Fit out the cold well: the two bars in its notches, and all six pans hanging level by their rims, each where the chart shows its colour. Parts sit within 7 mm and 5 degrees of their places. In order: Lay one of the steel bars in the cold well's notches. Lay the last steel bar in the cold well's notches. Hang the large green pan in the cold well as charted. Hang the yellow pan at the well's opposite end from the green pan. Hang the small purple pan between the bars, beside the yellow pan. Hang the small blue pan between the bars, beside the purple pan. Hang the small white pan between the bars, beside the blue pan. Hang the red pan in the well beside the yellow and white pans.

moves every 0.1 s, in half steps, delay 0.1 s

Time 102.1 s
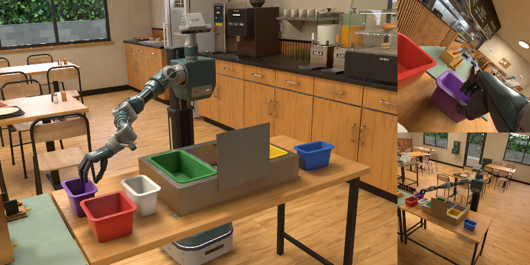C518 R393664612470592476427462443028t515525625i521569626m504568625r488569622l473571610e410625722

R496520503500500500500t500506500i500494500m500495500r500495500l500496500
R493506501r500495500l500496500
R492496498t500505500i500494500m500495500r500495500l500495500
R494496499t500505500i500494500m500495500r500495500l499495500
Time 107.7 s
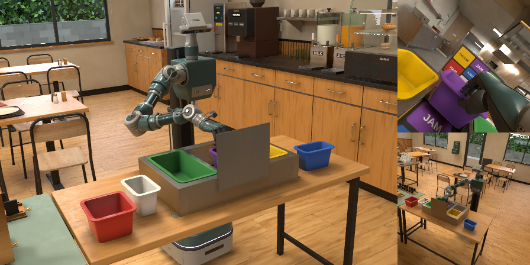C518 R525648647533585458558447438000t515539624i521554626m505553625r488549622l472549609e423637720

R502560501
R502540501
R503522499
R503512499
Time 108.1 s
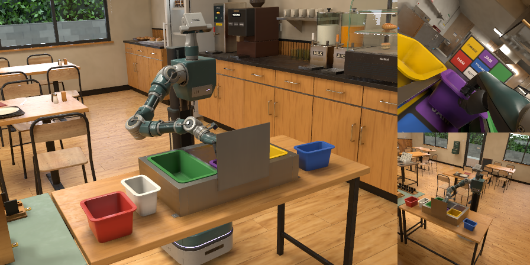C518 R526659647533584457558446439000t515539624i521554626m505553625r488549622l472549609e423643724

hold
hold
R501498503
Rl502499500
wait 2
R499500502t498508497i499492497r500497499l501499500
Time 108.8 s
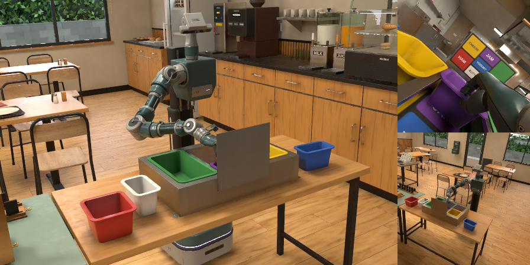C518 R526661646533584457558446438000t515539624i521554626m505553625r488549622l473549609e424644725

R499502502501498498500t499500500i500499500m500499500r500499500l499500500
R499502502t500499500i500501500m500501500r500501500l500501499
R499500502500500500500t500499500i500502500m500502500r500502500
Rt500498500i500502500m500503500r500503500
